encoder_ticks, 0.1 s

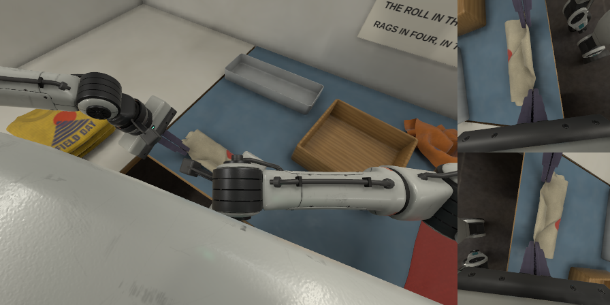R joints 65 2 -95 115 42 -99 31, 325 78 29, 38 10 -92, 91 -20 35, 2. L joints 97 80 -124 132 64 -48 -45, 373 261 30, 30 -25 -92, -91 21 -35, 2. Torso joints 376. Base. Head 22 58. Camera 134 26 510, 49 20 -85, 37 -93 0
2788,2065,965,3358,2527,927,2406,2,3151,2958,642,3555,2775,1502,1538,2,376,0,0,2048,2299,2709

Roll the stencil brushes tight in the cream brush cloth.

2785,2064,955,3353,2514,930,2408,4,3137,2955,637,3552,2746,1520,1552,3,376,0,0,2048,2299,2708
